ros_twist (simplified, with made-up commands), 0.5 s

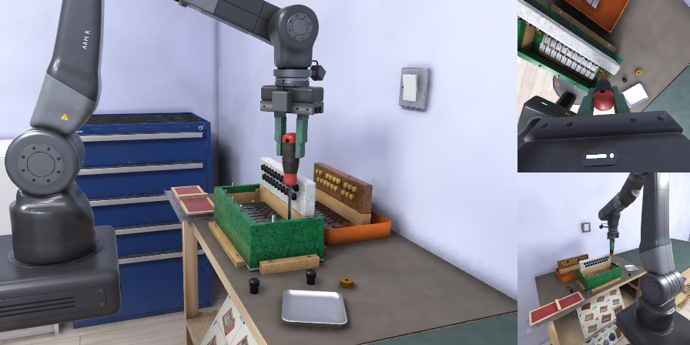R 496 -102 229, 1 0 -100, 61 -80 0, 31. Base. Camera 161 -893 387, 32 92 -23, 95 -32 1

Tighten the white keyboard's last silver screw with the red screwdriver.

twist: {linear: {x: -0.001, y: 0.006, z: -0.001}, angular: {x: 0.01, y: 0.02, z: -2.09}}
gripper: {position: 0.022}
cmd_vel: {linear: {x: 0.000, y: 0.000}, angular: {z: 0.000}}
